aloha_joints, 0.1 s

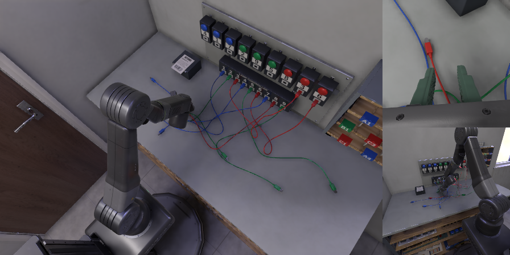R joints -12 44 93 88 23 51, 590 196 106, 52 50 -69, 82 -53 23, 30. Torso joints 529. Base. Camera 229 -345 1145, 25 37 -90, 66 -74 -12
[-0.206, 0.768, 1.630, 1.529, 0.396, 0.887, 0.27, 0.529, 0.000, 0.000, 0.000]

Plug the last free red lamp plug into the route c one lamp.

[-0.182, 0.857, 1.589, 1.622, 0.581, 0.877, 0.27, 0.529, 0.000, 0.000, 0.000]
